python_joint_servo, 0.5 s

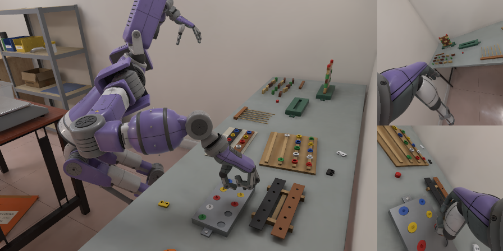R joints 146 112 -104 105 70 -60 8, 390 -594 46, -4 -16 -99, 97 -25 0, 5, tips 17 32 106, 18 62 108, 6 43 74, -10 40 66. L joints 52 101 31 118 103 -94 33, 390 349 309, 0 0 -100, -100 0 0, 96, tips 15 12 123, 21 -106 124, 4 -106 125, -13 -107 122. Torso joints 265. Camera 202 -1178 541, 9 90 -43, 99 -13 -6
right.servo_j([2.542, 1.953, -1.819, 1.836, 1.217, -1.050, 0.145])
right.gripper.move(0.005)
right.move_thumb(0.017, 0.032, 0.106)
right.move_index(0.018, 0.062, 0.108)
right.move_middle(0.006, 0.043, 0.074)
right.move_ring(-0.010, 0.040, 0.066)
left.servo_j([0.912, 1.754, 0.544, 2.058, 1.803, -1.641, 0.577])
left.gripper.move(0.096)
left.move_thumb(0.015, 0.012, 0.123)
left.move_index(0.021, -0.106, 0.124)
left.move_middle(0.004, -0.106, 0.125)
left.move_ring(-0.013, -0.107, 0.122)
torso.move(0.265)

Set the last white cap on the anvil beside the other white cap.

right.servo_j([2.552, 1.689, -1.902, 1.905, 1.122, -1.080, 0.530])
right.gripper.move(0.006)
right.move_thumb(0.017, 0.033, 0.107)
right.move_index(0.018, 0.061, 0.108)
right.move_ring(-0.010, 0.040, 0.065)
left.servo_j([0.913, 1.755, 0.544, 2.057, 1.804, -1.641, 0.576])
